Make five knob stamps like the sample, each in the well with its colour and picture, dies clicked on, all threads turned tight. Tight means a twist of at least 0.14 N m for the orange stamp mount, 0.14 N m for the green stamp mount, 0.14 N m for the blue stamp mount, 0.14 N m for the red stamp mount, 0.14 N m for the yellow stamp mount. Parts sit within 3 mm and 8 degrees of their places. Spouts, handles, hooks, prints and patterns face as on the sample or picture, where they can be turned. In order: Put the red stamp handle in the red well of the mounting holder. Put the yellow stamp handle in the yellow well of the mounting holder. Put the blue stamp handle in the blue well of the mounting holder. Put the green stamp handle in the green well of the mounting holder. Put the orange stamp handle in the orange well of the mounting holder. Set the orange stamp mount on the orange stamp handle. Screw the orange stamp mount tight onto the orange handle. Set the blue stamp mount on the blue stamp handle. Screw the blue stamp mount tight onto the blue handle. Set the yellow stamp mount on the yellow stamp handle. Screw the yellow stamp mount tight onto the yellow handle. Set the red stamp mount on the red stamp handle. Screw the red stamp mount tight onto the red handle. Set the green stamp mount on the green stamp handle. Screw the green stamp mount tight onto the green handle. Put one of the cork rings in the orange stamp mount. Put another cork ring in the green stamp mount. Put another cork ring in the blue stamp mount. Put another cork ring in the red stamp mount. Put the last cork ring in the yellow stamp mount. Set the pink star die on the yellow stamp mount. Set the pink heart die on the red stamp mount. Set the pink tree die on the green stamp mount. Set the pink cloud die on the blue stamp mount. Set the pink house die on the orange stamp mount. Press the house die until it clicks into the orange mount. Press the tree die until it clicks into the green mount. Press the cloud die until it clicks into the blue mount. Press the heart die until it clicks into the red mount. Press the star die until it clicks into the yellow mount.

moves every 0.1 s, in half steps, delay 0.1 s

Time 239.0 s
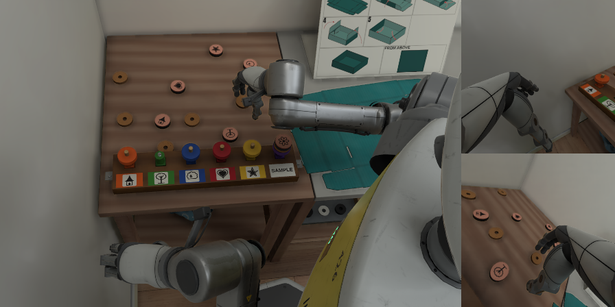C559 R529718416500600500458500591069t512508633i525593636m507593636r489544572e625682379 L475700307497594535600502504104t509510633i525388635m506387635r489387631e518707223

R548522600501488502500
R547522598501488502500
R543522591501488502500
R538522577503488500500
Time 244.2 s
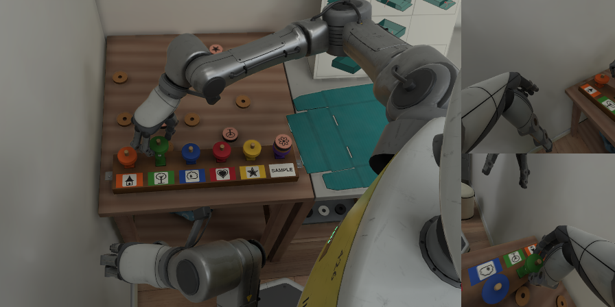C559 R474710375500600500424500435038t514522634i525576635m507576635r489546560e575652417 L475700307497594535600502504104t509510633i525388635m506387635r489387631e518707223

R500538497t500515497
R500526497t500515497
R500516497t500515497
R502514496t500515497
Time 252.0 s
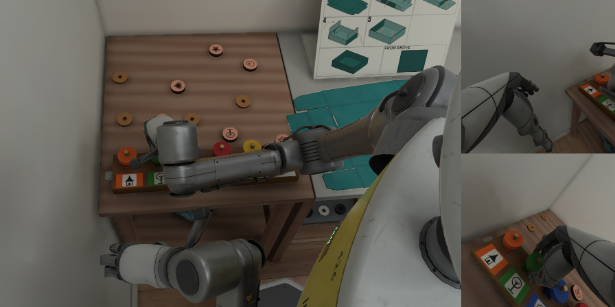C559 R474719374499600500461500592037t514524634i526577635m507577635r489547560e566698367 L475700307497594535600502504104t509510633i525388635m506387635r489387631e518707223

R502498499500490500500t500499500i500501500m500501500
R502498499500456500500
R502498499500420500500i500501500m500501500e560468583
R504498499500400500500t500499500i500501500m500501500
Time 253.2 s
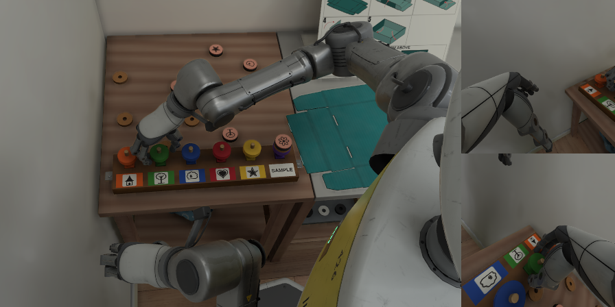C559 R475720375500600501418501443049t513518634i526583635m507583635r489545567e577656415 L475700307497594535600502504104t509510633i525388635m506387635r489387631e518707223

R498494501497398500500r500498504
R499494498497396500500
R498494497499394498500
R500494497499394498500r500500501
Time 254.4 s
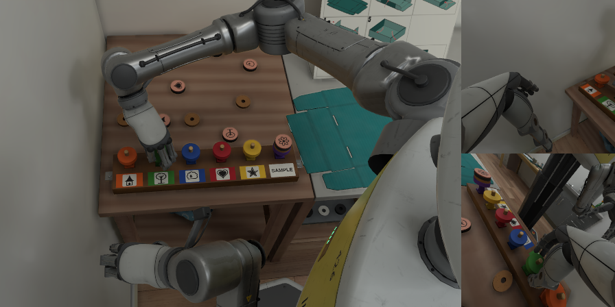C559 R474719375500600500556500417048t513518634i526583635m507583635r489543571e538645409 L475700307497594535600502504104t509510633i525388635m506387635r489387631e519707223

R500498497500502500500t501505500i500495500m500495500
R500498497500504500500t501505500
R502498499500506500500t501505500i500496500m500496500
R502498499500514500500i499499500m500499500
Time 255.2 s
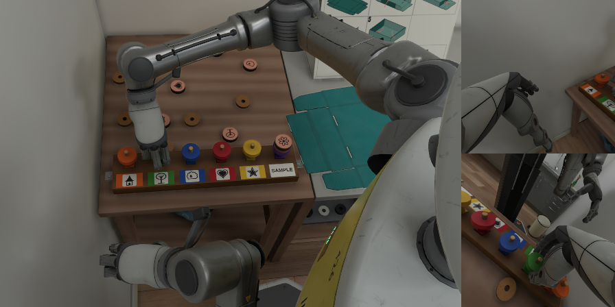C559 R474719375500600501515501401038t514525634i526579635m507578635r489543569e546646413 L475700307497594535600502504104t509510633i525388635m506387635r489387631e519707223

R504500499498612501500t501521495r500500497
R503500498501612502500t501521495r500500497
R502500496501612502500t501521495r500501497
R503500495500612503500t501521494r500501497
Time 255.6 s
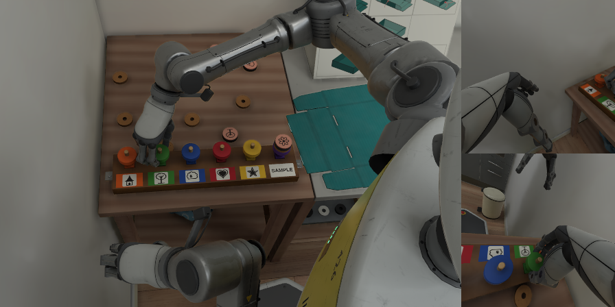C559 R474719375502600501433502426037t514525634i526578635m507577635r489544565e570649418 L475700307497594535600502504104t509510633i525388635m506387635r489387631e519707223

R502498493501612504500t501521494r500501497e580604450
R502498493501612504500t501521495r500501497
R502498496502614503500t501520495
R500500497502614503500t501520495r500501498
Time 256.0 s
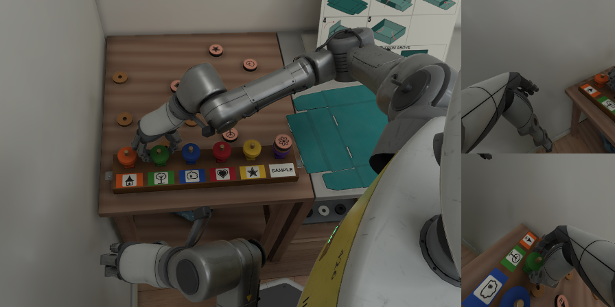C559 R475719375501600499400501496037t514525634i526578635m507578635r489545561e583671405 L475700307497594535600502504104t509510633i525388635m506387635r489387631e519707223

R499500496503614500500t501521495r500501499
R499498496503614500500t501521495r500501499
R499498496503614500500t501521495e431582384
R499498496503608500500t501521495
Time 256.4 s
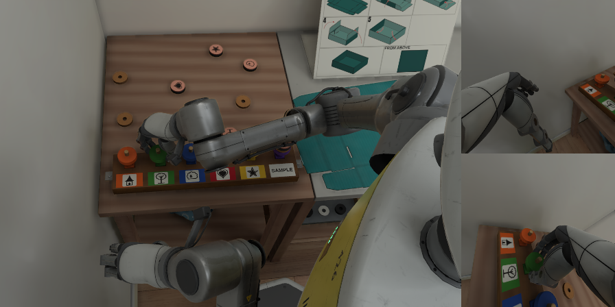C559 R474719375499600499428500569037t514525634i526578635m507577635r489546560e576692382 L475700307497594535600502504104t509510633i525388635m506387635r489387631e518707223

R501498494503582498500t501521495
R501498494503550498500t501521494m499490497
R500498497502522499500t501521494
Rt501521494
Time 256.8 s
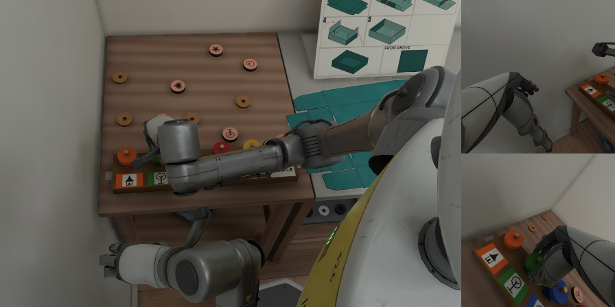C559 R474719374499600500461500592037t514525634i526578635m507577635r489546560e567697370 L475700307497594535600502504104t509510633i525388635m506387635r489387631e518707223

R503498498t501521495
R503498498502500499500t501521495
Rt500516496i499491498m500492498
R500498497500498500500t500505499i500497499m500497499
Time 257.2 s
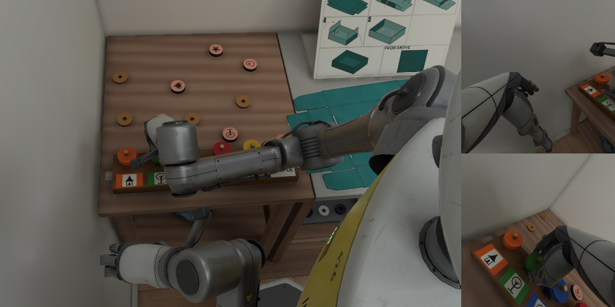C559 R474719374499600501462499592037t514525634i526578635m507577635r489546560e566697369 L475700307497594535600502504104t509510633i525388635m506387635r489387631e518707223

R500498497500488500500t500499500i500501500m500501500e506492518
R502498499500454500500
R503498500500420500500i500501500m500501500
R504498499499400498500t500500499i500501500m500501500e571446602
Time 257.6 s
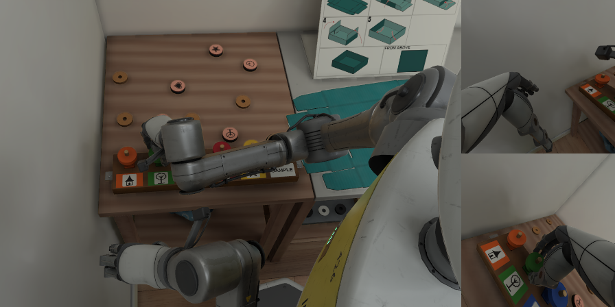C559 R474719374500600501443499582041t514523634i526580635m506579635r489546560e569695373 L475700306497594535600502504104t509510633i525388635m506387635r489387631e518707223

R504498499497396500500t500498500i500503500m500503500
R503498500498396501500t499496500i500504500m500504500
R502498499498396501500i500503500m500503500
R502496499498396501500i500501500m500501500r500499502e510386607
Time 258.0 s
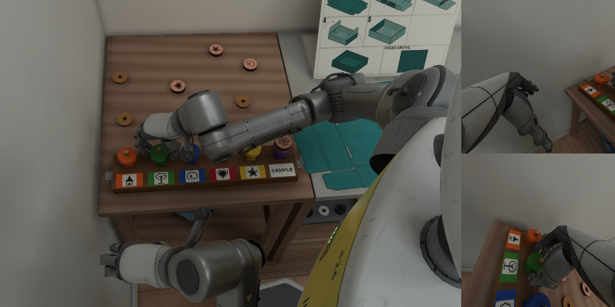C559 R475720374501600501401501514048t513519634i526584635m506583635r489546560e582678399 L475700307497594535600502504104t509510633i525388635m506387635r489387631e518707223

R500494500496396501500r500499506
R501494502496396501500i499499500r500499507
R500494503497398500500r500499506e440380566
R500494503497398500500r500499505
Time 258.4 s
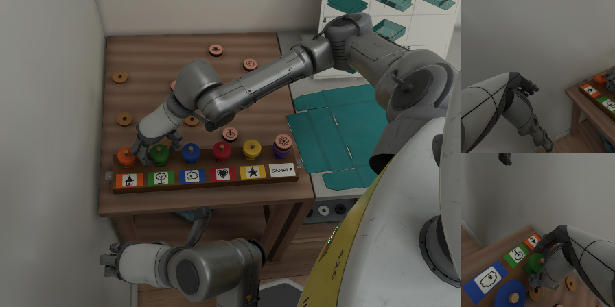C559 R475720375500600501413501451049t513519634i526583635m507583635r489545566e579659414 L475700307497594535600502504104t509510633i525388635m506387635r489387631e518707223

R498494501497398500500r500499504
R497492500497396500500r500499503e409466498
R499492496497394500500
R498494494499394498500
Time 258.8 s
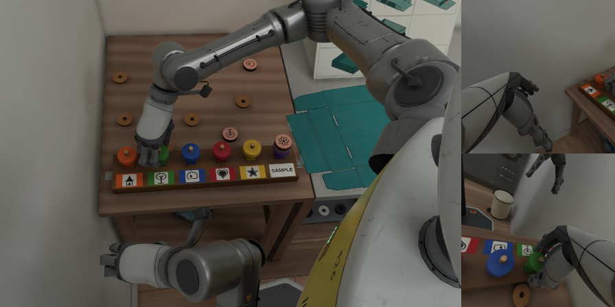C559 R475720375500600501467501405048t513519634i526583635m507583635r489544571e563644419 L475700307497594535600502504104t509510633i525388635m506387635r489387631e518707223

R499496496500396497500
R498496497500396497500
R498494497500402497500
R499494496500436497500
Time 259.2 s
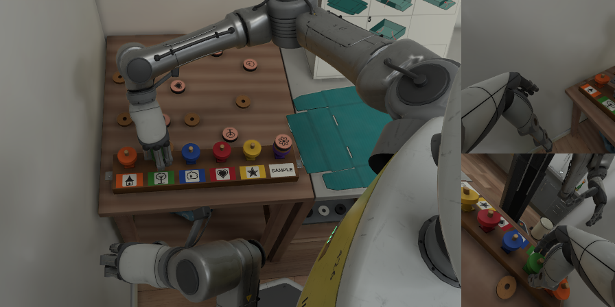C559 R474720375499600500539500408048t513519634i525583635m507583635r489543571e545644413 L475700307497594535600502504104t509510633i525388635m506387635r489387631e519707223

R499496496500474497500
hold
hold
R502498499502502499500t500502500i500498500m500499500
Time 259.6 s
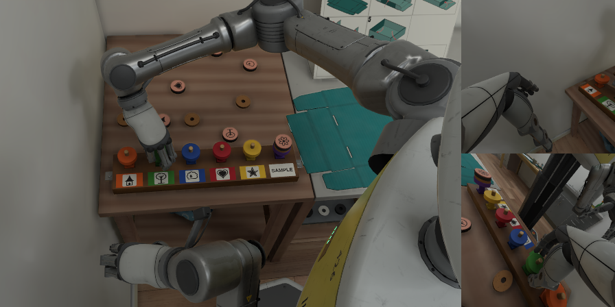C559 R474719375500600500557499418048t513519634i525583635m506583635r489543571e537644410 L475700307497594535600502504104t509510633i525388635m506387635r489387631e519707223

R500498497501506502500t501505500i500495500m500495500
R500498497501508502500
R502498499500514500500t501504500i500495500m500495500e507496505
R502498499500548500500t499500500i500499500m501500500
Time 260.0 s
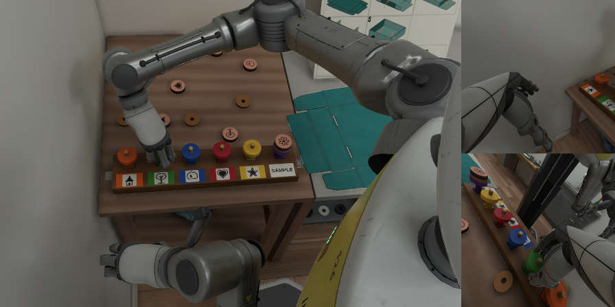C559 R474719375500600500553500415041t514522634i526579635m506579635r489543571e538644410 L475700307497594535600502504104t509510633i525388635m506387635r489387631e519707223

R503498498500586500500t500508499i500496499m500497499r500500499
R504498499500608500500t501517497i499493499m500493498r500500497e595504537
R504498499500612503500t502522495i499491498m499490497
R503498498500614503500t501520495r500500497
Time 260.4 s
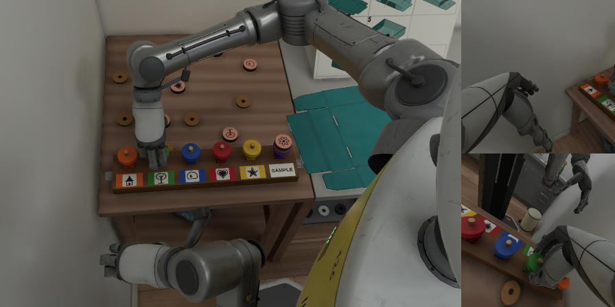C559 R474719375501600501496501400038t514524634i526578635m507579635r489543569e550644415 L475700307497594535600502504104t509510633i525388635m506387635r489387631e519707223

R503498498500614503500t502521495i499489498m500488497r500500497
R502498496500610503500t501520495r500500497e594538500
R502498493498608504500t501520495r500500497e593584472
R502498493500608503500t501521495r500501497
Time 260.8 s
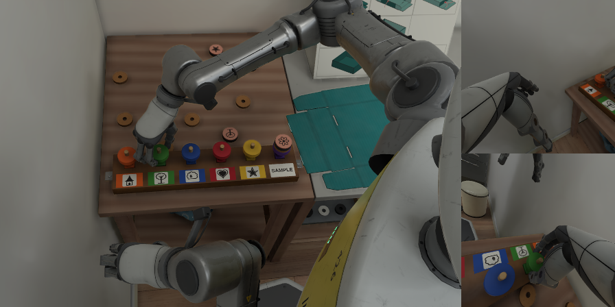C559 R474720375501600500420501440038t514524634i526577635m507579635r489544565e574651417 L475700307497594535600502504104t509510633i525388635m506387635r489387631e518707223

R502498496501610504500t502521495r500501497e563630425
R499498496502612503500t502521495r500501497
R500498497502616503500t502521495
R500498497503616500500t502521495r500501498
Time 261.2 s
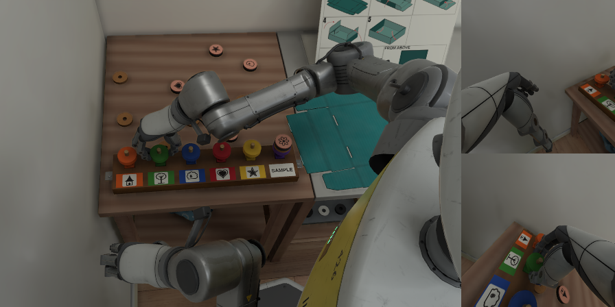C559 R474719375500600499400500504038t514524634i526577635m507579635r489545562e583671406 L475700307497594535600502504104t509510633i525388635m506387635r489387631e518707223

R499498496503614500500t502521495
R499500496503614500500t502521495r500502499
R500500497503610500500t502521495e422562388
R502498496503584498500t502521495
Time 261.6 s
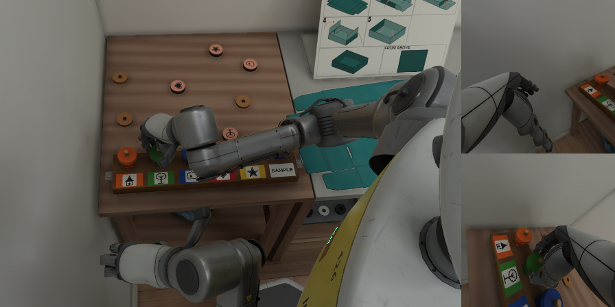C559 R474720375499600499434500575037t514524634i526577635m507579635r489546560e576692382 L475700307497594535600502504104t509510633i525388635m506387635r489387631e518707223

R502496496503552498500t502521495
R500498497502524499500t502521495
Rt502521495
R503498498502502499500t502518496i498491498m499489497
